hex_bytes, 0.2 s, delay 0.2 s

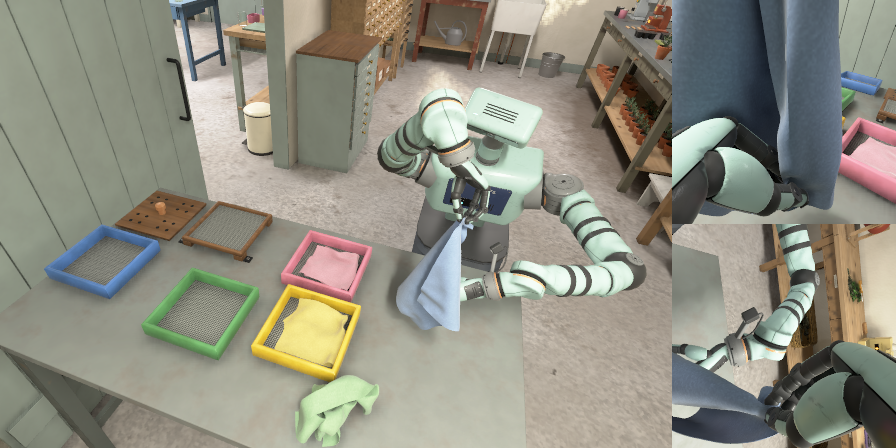R 268 461 599, -15 89 -43, 98 19 6, 0, tips 12 36 102, 18 46 105, 4 46 103. L 279 711 644, -46 61 64, 81 -1 59, 0, tips 13 -32 106, 18 -43 106, 2 -40 106. Base. Camera 858, 3 63 77, 100 -4 0

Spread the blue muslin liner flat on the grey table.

8097FA80E7FE80E85EFFF8008008008008008008008008007DC81B7CB8247C9800FEC800800800800800800800800800800800800
